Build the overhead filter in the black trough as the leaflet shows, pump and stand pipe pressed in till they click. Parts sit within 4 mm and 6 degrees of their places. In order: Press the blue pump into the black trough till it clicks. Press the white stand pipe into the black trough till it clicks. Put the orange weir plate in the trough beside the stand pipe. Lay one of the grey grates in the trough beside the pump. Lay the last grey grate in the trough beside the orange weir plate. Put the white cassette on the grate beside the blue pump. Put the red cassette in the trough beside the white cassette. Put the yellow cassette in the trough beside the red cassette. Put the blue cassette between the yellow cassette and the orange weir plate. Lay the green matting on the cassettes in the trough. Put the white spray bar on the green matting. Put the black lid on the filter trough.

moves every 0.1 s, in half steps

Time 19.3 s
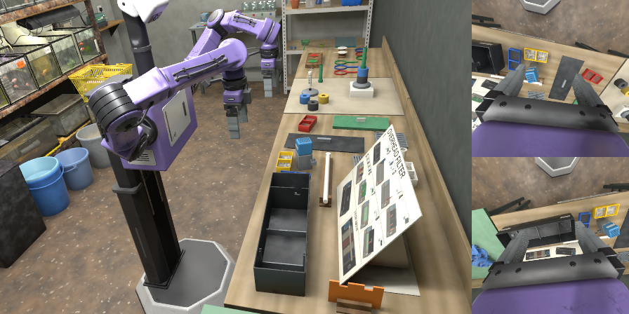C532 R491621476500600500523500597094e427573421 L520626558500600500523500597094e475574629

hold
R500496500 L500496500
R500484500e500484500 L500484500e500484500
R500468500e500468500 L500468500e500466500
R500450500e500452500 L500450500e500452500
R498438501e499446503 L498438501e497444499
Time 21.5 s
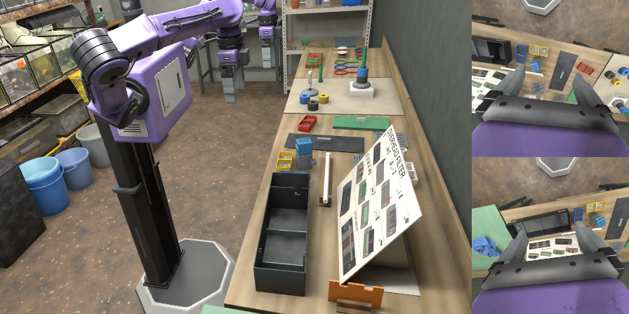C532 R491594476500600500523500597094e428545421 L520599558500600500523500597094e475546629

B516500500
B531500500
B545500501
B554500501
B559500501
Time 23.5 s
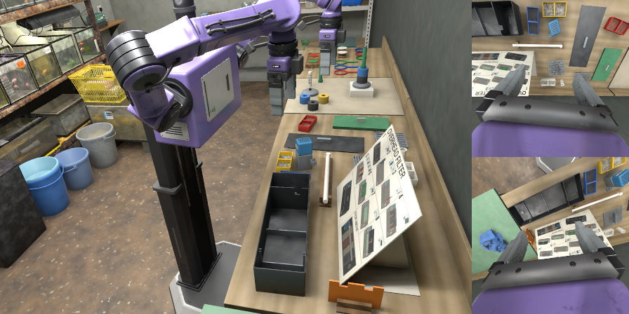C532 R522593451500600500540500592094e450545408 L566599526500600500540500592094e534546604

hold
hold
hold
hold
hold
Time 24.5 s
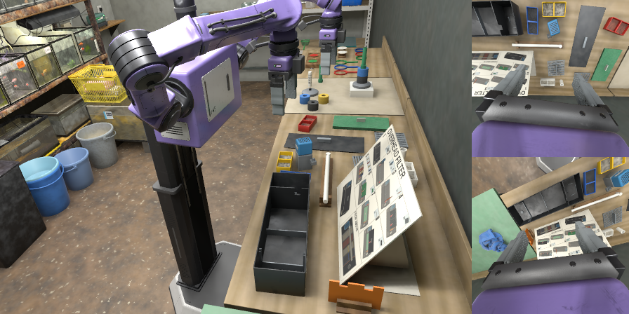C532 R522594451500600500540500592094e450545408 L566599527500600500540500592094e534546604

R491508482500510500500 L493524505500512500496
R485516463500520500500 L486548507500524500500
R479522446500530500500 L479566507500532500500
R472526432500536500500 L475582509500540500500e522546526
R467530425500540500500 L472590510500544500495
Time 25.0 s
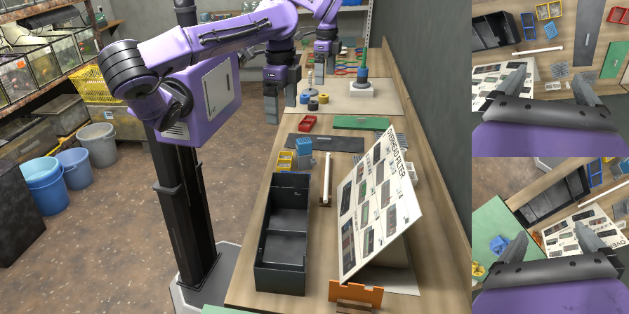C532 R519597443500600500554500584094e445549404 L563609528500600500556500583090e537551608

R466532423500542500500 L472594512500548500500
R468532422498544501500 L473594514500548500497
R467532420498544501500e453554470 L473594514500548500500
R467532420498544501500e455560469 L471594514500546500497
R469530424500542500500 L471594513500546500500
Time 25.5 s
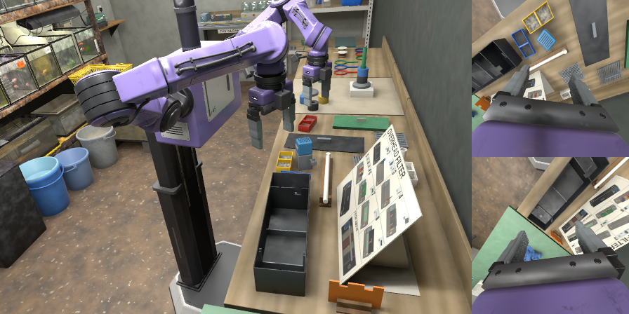C532 R512604425500600500578499563094e433560397 L557630531500600500581500558079e541562612

R471528430500538500500 L472594512500546500500e519552512
R477522447499528503500e472540487 L472594512500546500500
R485516463499520503500 L473594514500546500500
R493508481 L475590513500544500500
L477582512500542500497
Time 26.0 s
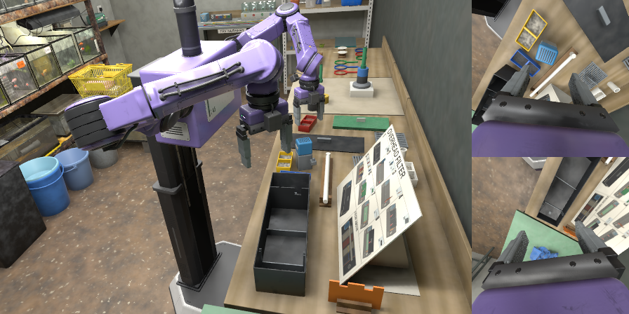C532 R508609414500600501589500545094e427568394 L551651533500600500596500527079e545572614

L482564509500530500497
L487544507500520500500
L494524502
hold
L500502500
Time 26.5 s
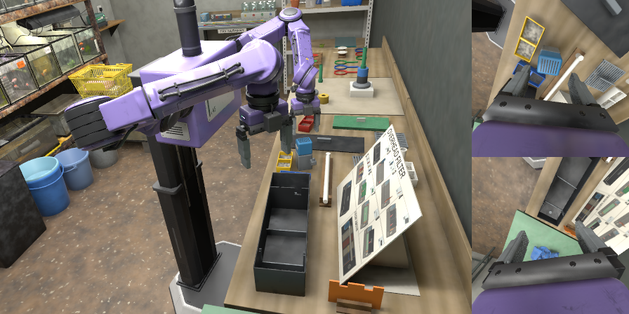C532 R507609414500600500589500545094e427568394 L549660535500600501599500512076e546576613

hold
hold
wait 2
L498512501498500501504
L496528501498500501506
L496548501e510524492
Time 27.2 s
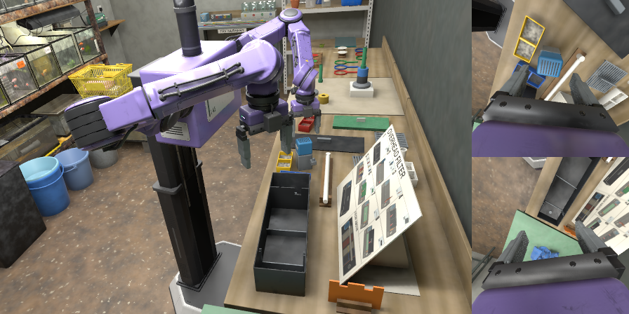C532 R507609414500600500589500545094e427568394 L549663535500600500599500512082e547577613

L496562501e516528484
L496568501e517530481
L498568501e516528479
L498564501e514528480
L500562500
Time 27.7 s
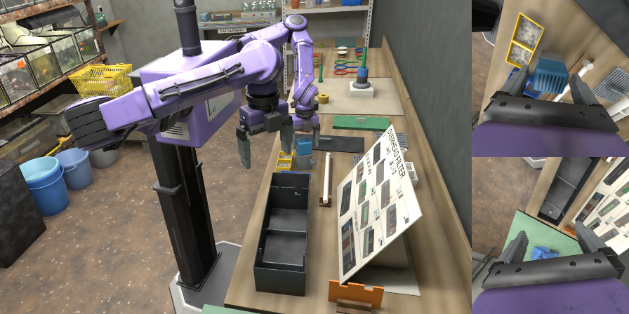C532 R507609414500600500589500545094e427568394 L548677535500600500599500512082e550583610

L498562501
L500560500
L500554500
L500542500
L500526500
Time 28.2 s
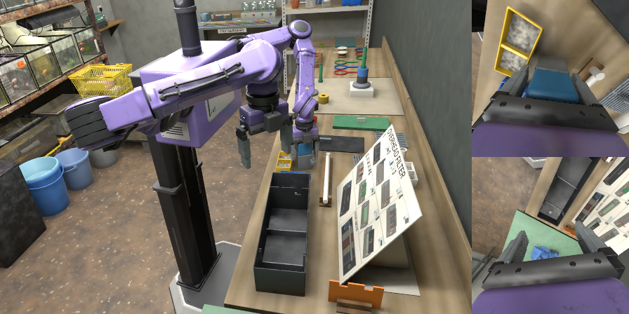C532 R508609414500600500589500545094e427568394 L548689535500600500599500512082e553588605

hold
hold
hold
L500500500500500500460
L500500500500500500460
L500500500500500500460
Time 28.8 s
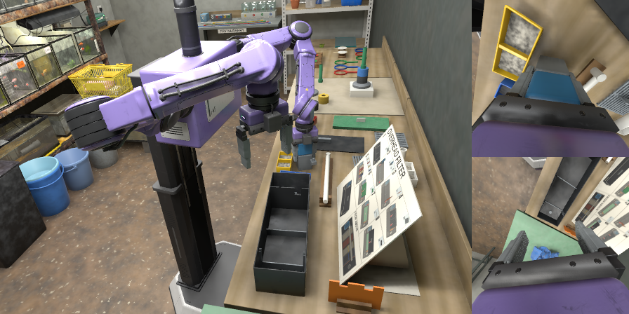C532 R507609414500600500589500545094e427568394 L548690535500600500599500512060e553588605

L500500500500500500490
L500500500500500500490
L500500500500500500490
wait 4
L498488501
L500472500e494490513
L501440497e488480519
L503416490e486464522
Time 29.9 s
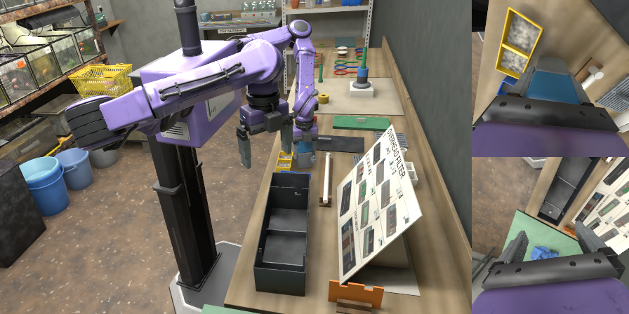C532 R508609414500600500589500545094e427568394 L548686535500600500599500512061e552587606

L504396475500502500500e490454508
L510392456500504500500e498448484
L518406430e512450449
L525428408500506500500e523458420
L525450398500506500500e526468406
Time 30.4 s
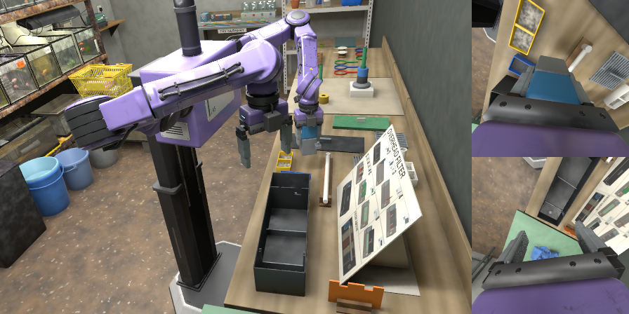C532 R507609414500600500589500545094e427568394 L551666524500600500600500510061e553577601

L524464400500506500500e522478407
L519476421e516490424
L512484445
L507492472497502499500
L502496489
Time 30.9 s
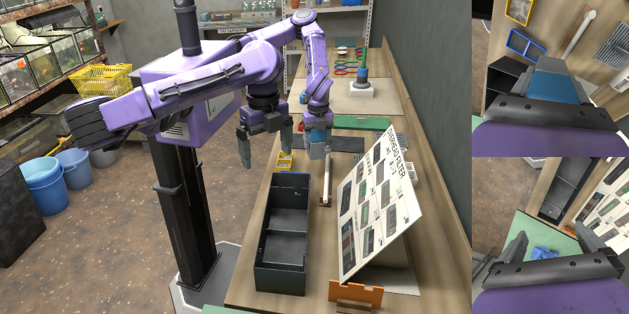C532 R508609414500600500589500545094e427568394 L555661508500600500600500507061e556574586

hold
hold
hold
B500500499
B500500490
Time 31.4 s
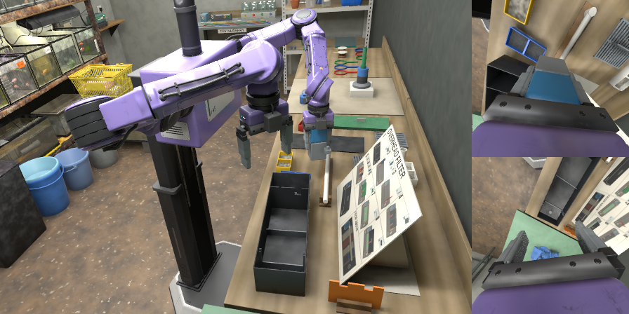C532 R507609414500600500589500545094e427568394 L555661508500600499600500506061e557574586

B500500473
R497500499 L497496499 B500500454
R494500496 L496496495 B500500442
R492500494499502498500 B500500437
R495500498 B500500441
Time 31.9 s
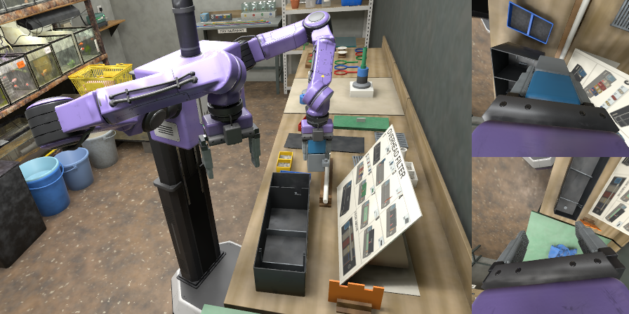C532 R485609404500600500596500527094e406568399 L550661487500600500599500488061e565574567

B500500452
R501498504500500500500 B500500469
R504498505 B500500487
L504498505
R505500502
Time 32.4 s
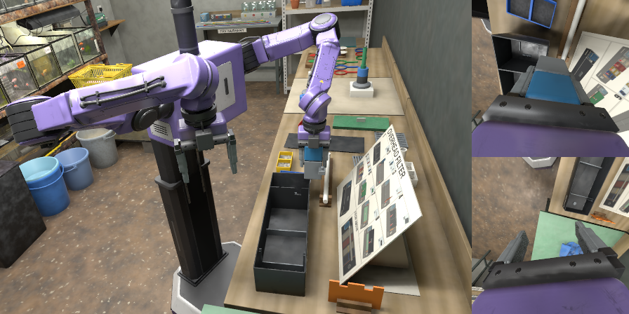C532 R476609402500600500598500519094e393569404 L547661480500600499598500480061e569574555

hold
hold
hold
hold
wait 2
L485500505
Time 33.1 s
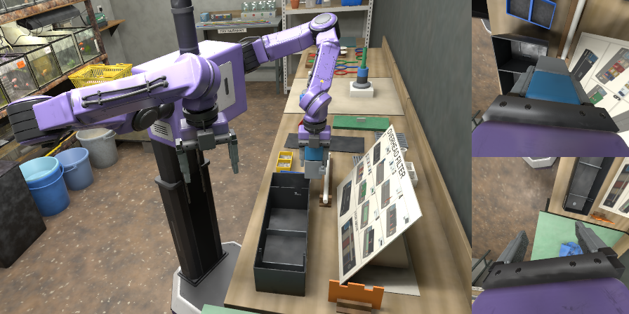C532 R477609402500600500598500520094e394568403 L547661480500600499598500480061e569574555

L465502510
L443506518
L429510521e497496486
L429522521501500497500
L439536520500500494500
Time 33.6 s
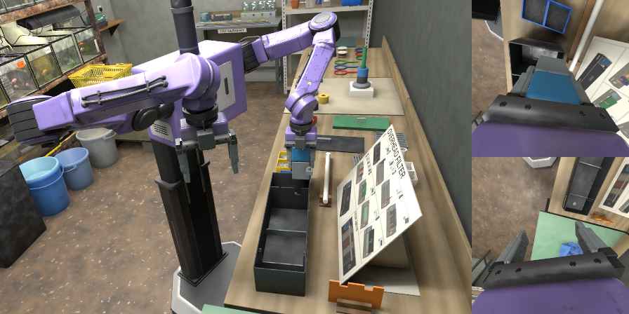C532 R477609402500600500598500520094e394568403 L536663484501600499598499480061e568573553

L456552513499500490500
L471562508498500488500
L480564503498500488500e497528455
L486564503498500488500
L492556501497500491500
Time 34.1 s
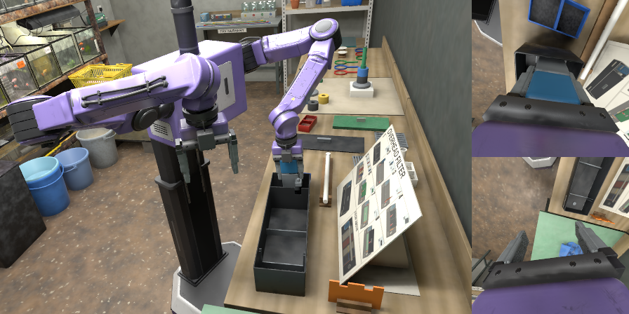C532 R477609402500600500598500520094e394568403 L529677485509600499598491480061e567577543

L496548499497500492500
L497536499
L497530499
L497522499
L498516501
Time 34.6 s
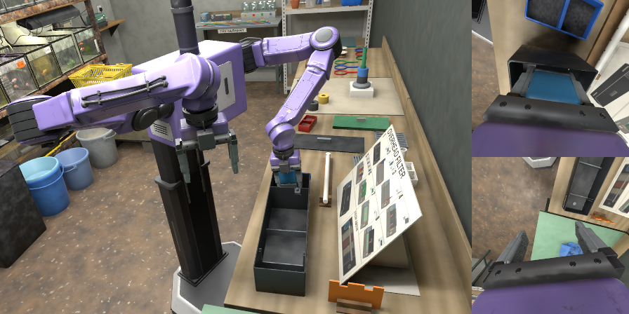C532 R477609402500600500598500520094e394568403 L528686485512599498597488480061e566582538

L496508501
L494502502501500502500
L496500501503500508500
L502500499503500514500
L506502498502500518500e514516533
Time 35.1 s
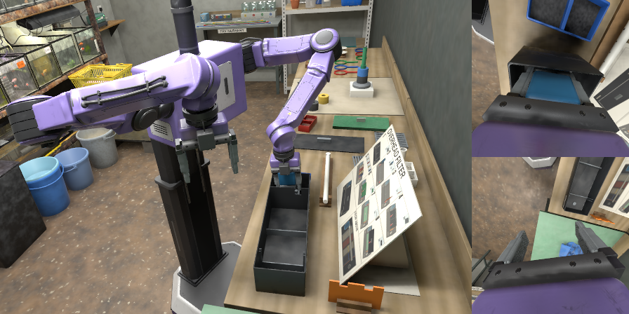C532 R477609402500600500598500520094e394568403 L528687485508600499598491480061e567583538

L510504499502500518500
L506510500
L504514499
L502520499
L500526500
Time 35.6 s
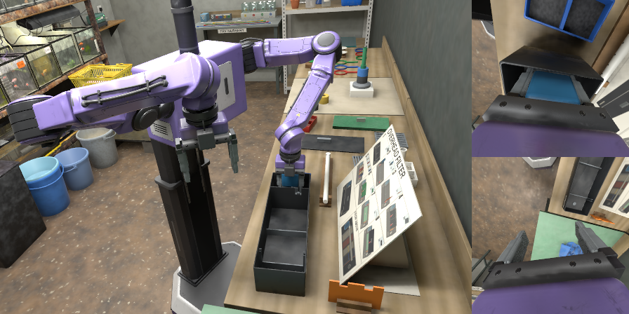C532 R476608402500600500598500520094e394568403 L529689485500600500598500480061e568586542

hold
L502526499
hold
hold
L502514499
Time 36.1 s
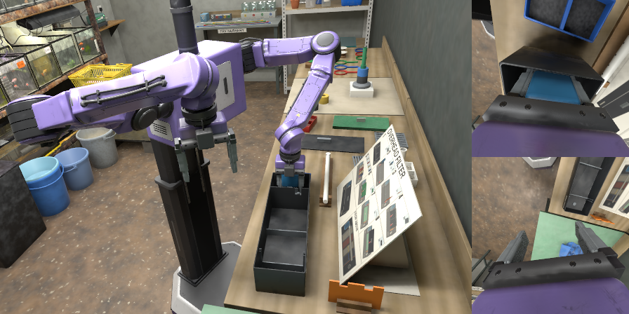C532 R476608403500600500598500520094e394568403 L529689485500600500598500480061e568586542

L502506499
L502496499
L502486499e499496503
hold
L500486500
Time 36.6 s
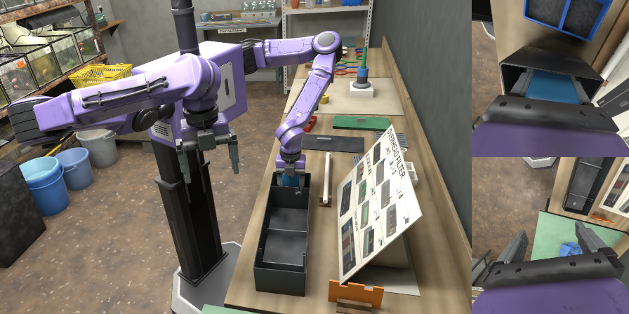C532 R477609402500600500598500520094e394569403 L529688485500600501598500480061e568586542

L498490501
hold
hold
hold
L500502500
L500506500
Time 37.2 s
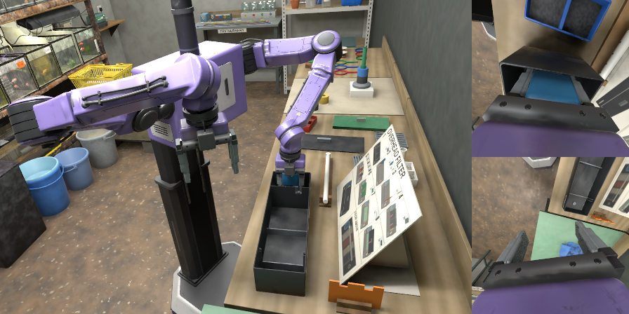C532 R477609402500600500598500520094e394569403 L529688485500600501598500480061e568586542

L500506500
L500504500500500500510
L500500500500498500508
hold
hold
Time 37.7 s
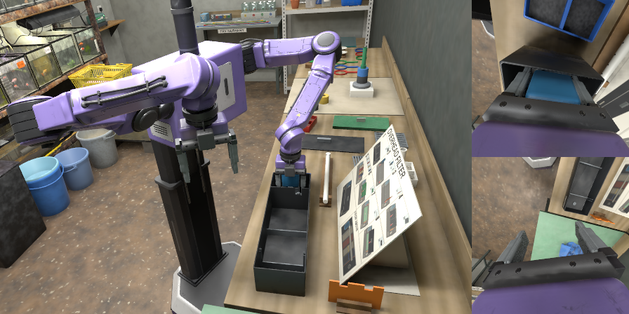C532 R476609402500600500598500520094e394569403 L529689485500600500598500481071e568586542

L500498500
L500488500
L498474501
L498454501
L500436500e501462521
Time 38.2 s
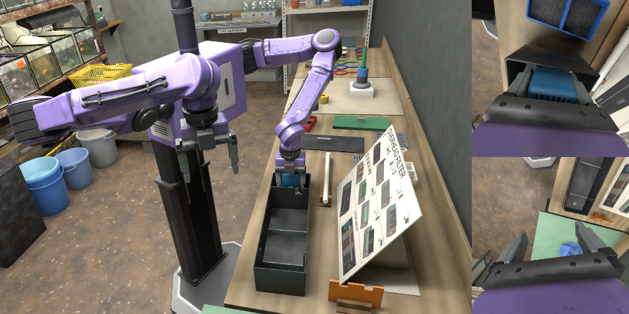C532 R477609402500600500598500520094e394569403 L529685485500600500598500481069e568583543

L500410500e500450530
L503392503e496440537
L518386509502498499500e495436551
L540396516502496499497e496446567
L572434530500490500500e500474585
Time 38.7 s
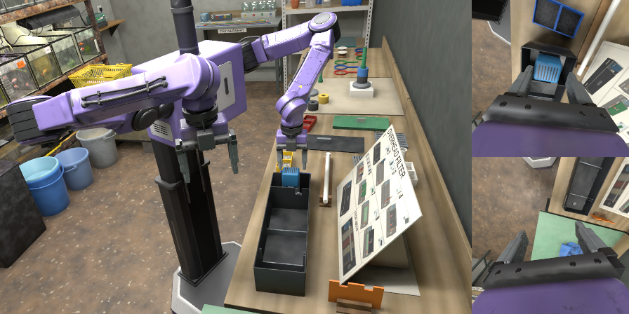C532 R476609402500600500598500520094e394568403 L532663486500600500598500482066e567571552

L599476541500486500500e506502594
L619508549501484502500e508524595
L626518551502484499500e505530587
L626520551502484499500e500530578
L624522551502484499496e497530569
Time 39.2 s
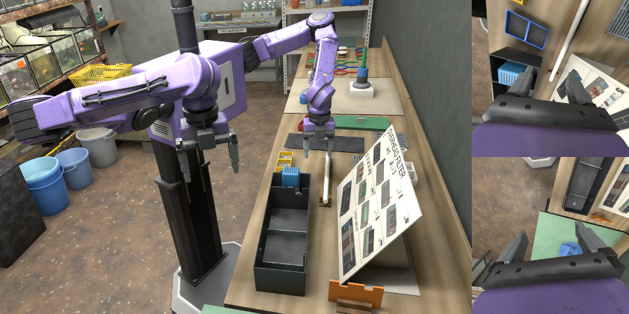C532 R477609402500600500598500520094e394568403 L556662496500600500600500493066e568575572

L624520550500484500500e494528561
L624522551500484500500e494524549
L626522551499482498500e494522538
L626522551501482497497e497522527
L626520551501484497500e497522522
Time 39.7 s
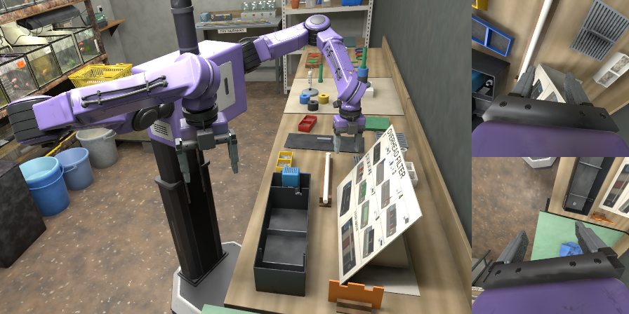C532 R477609402500600500598500520094e394568403 L583667507499600500600501505059e567580583

L624520550501484497500e500518511
L624518550500484500500e503518501
L624520550500482500500e506520492
L626520549499484498500
L626522551501484497497
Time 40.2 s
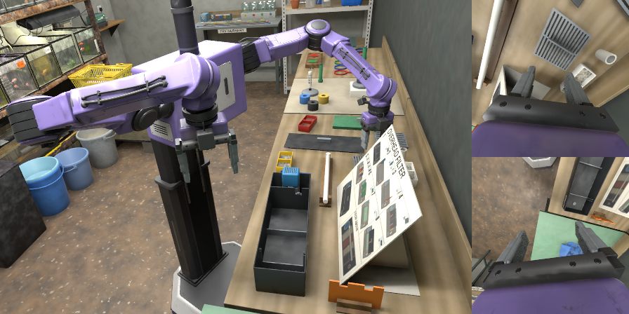C532 R477609402500600500598500520094e394568403 L610671518499600500598501518059e568585583

L626520549501484497500
L623518548499484498500
L618518545499484498500
L608518540499486498500
L580516529499488498500
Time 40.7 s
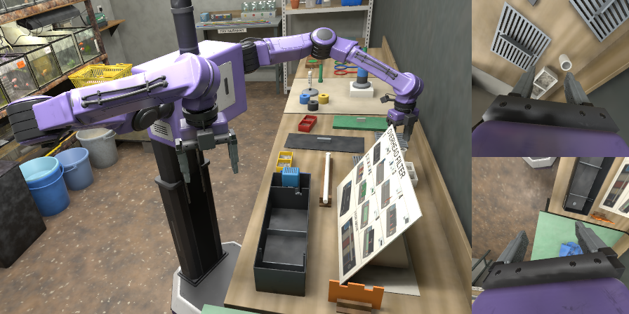C532 R477609402500600500598500520094e394568403 L636676529499600500596501529055e571591572

L550514516
L524510507
L509504501
hold
hold
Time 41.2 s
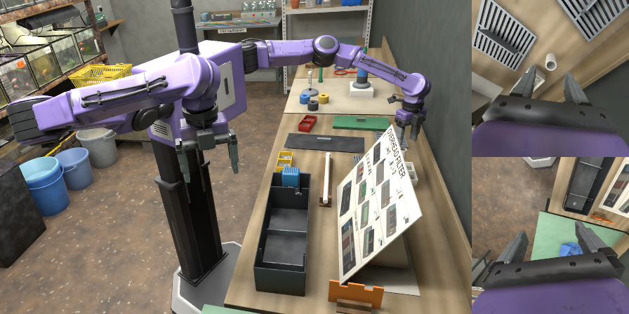C532 R477609402500600500598500520094e394568403 L643677531500600500595500532056e571595566

hold
hold
hold
L499516503
L498534505
L496556508
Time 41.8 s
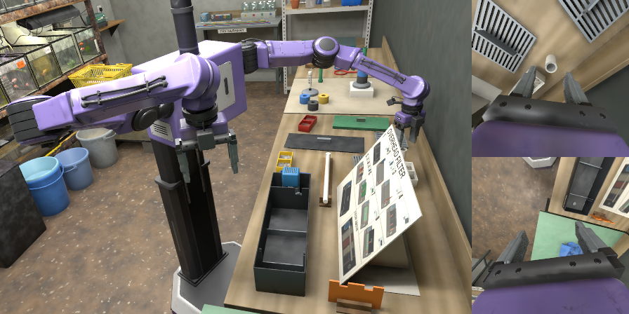C532 R476609402500600500598500520094e394568403 L642681531500600500595500532056e571596565

L498568507
L499566504502500499500
L501554502
L500532500
hold
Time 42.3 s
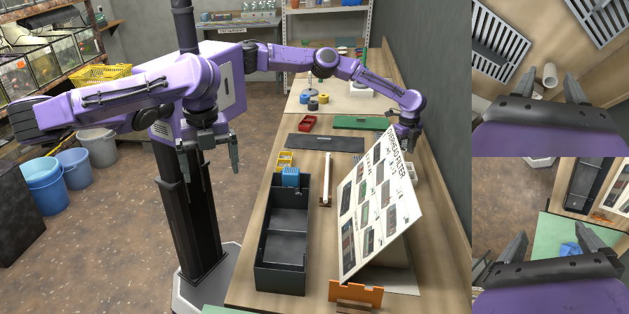C532 R477609402500600500598500520094e394568403 L642693532500600501595500532056e570604560

hold
hold
L500500500500500500460
L500500500500500500460
L500500500500500500460
L500500500500500500490
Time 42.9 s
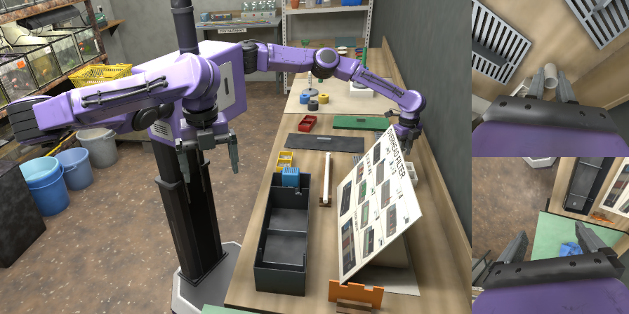C532 R477609402500600500598500520094e394568403 L642693532500600501595500532026e570604560

L500500500500500500490
L500500500500500500490
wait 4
L500486500
L497468499e502476525
L489436498500498500500e505452549
L474414492498496501500
